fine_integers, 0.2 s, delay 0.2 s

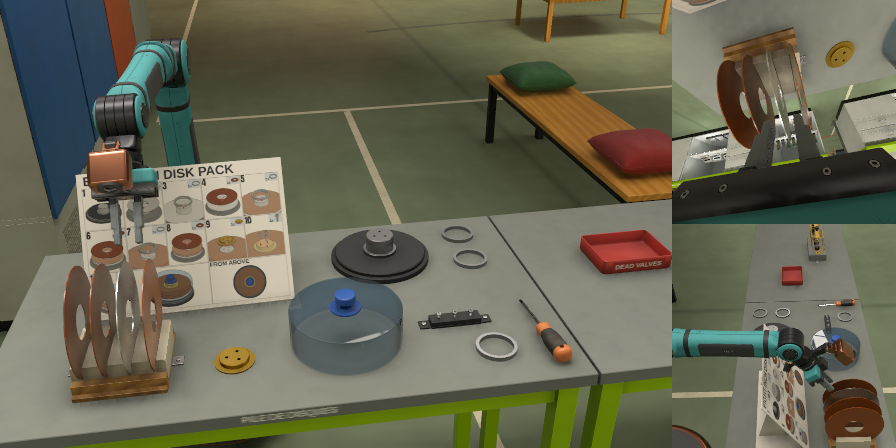R 778 202 227, 54 17 -82, -30 95 0, 26. Base. Camera 1765 792 814, -86 -18 -47, -19 98 -3
77796,20163,22651,-3872,25132,1265,2566,0,0,0

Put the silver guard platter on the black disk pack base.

78398,20044,21970,-3858,25108,1254,2566,1,0,0
